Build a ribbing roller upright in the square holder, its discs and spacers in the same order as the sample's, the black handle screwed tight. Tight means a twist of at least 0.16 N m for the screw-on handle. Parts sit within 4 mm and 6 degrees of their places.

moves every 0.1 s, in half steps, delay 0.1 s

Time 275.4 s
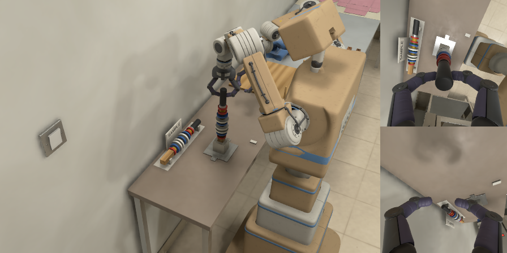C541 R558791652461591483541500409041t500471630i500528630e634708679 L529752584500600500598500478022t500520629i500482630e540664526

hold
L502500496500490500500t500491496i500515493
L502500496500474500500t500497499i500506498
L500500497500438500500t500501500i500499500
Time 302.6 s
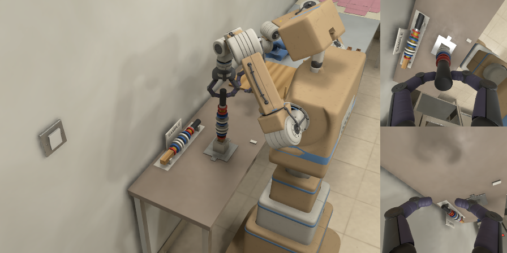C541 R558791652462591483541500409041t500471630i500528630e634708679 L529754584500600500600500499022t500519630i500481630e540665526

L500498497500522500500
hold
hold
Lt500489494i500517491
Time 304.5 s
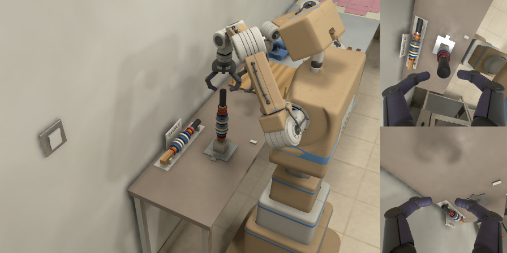C541 R558791652461591483541500409041t500471630i500528630e634708679 L529743583500600500600500490050t500533632i500467631e542661523

L465488436500430500500
L462500430500422500500
L462502430500422500500
L462502430498422501500
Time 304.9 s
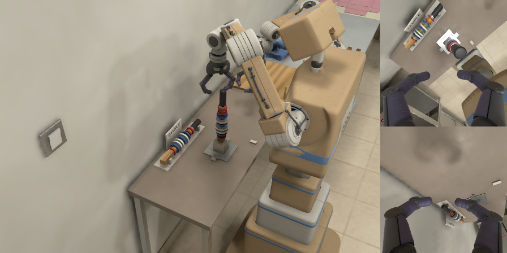C541 R558791652462591483541500409041t500471630i500528630e634708679 L522739572500600501593499537050t500533632i500467631e536659512

L462502430497424500500
L462502430497422500500
L461504431498422501500e458518452
L462504430498422501500e459522451
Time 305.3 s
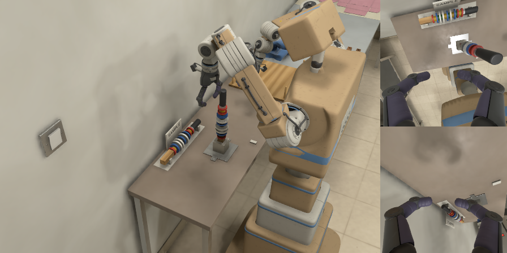C541 R558791652461591483541500409041t500471630i500528630e634708679 L513740557500600501557499582050t500533632i500467631e528659500

L464502431499426498500e470516455
L470500442499438498500
L478500458498454501500
L489500478498474501500
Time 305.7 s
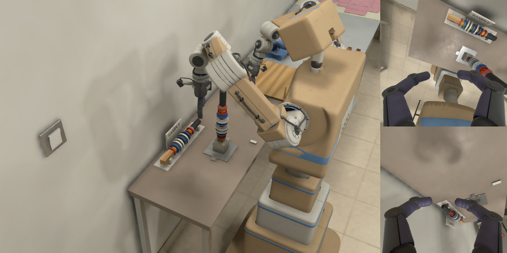C541 R558791652461591483541500409041t500471630i500528630e634708679 L505741544501600501508499600050t500533632i500467631e521663489

hold
hold
hold
hold
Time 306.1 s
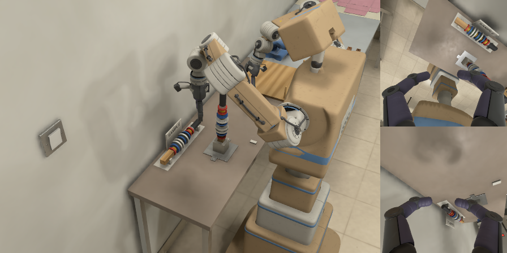C541 R558791652462591483541500409041t500471630i500528630e634708679 L503741541500600500496500600050t500533632i500467631e521663487

hold
hold
hold
hold
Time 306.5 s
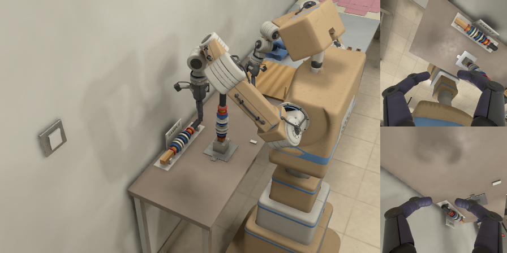C541 R558791652462591483541500409041t500471630i500528630e634708679 L504741541500600500496500600050t500533632i500467631e521663487

hold
hold
hold
hold
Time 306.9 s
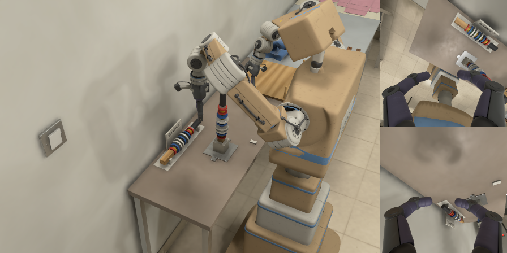C541 R558791652462591483541500409041t500471630i500528630e634708679 L504741541500600500496500600050t500533632i500467631e521663487

done
